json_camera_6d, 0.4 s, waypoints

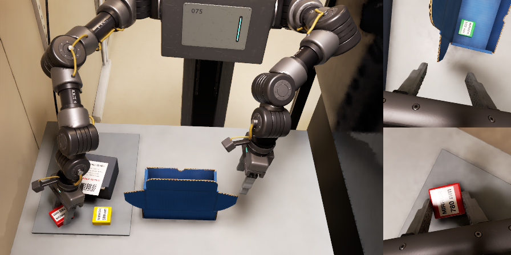R -379 250 1289, -31 77 56, -65 -60 47, 51. L 135 135 1172, -24 70 67, 0 -69 72, 68. Base. Camera 1191, 5 -64 -76
{"right": {"position": [-0.379, 0.250, 1.289], "rotation": [-0.696, 0.222, -0.683, -0.650, -0.600, 0.467], "gripper": 0.051}, "left": {"position": [0.135, 0.135, 1.172], "rotation": [-0.971, -0.170, -0.167, -0.003, -0.690, 0.724], "gripper": 0.068}, "base": [0.000, 0.000, 0.000]}

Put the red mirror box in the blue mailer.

{"right": {"position": [-0.368, 0.213, 1.253], "rotation": [-0.674, 0.243, -0.698, -0.676, -0.583, 0.450], "gripper": 0.048}, "left": {"position": [0.135, 0.135, 1.172], "rotation": [-0.971, -0.170, -0.167, -0.003, -0.690, 0.724], "gripper": 0.068}, "base": [0.000, 0.000, 0.000]}
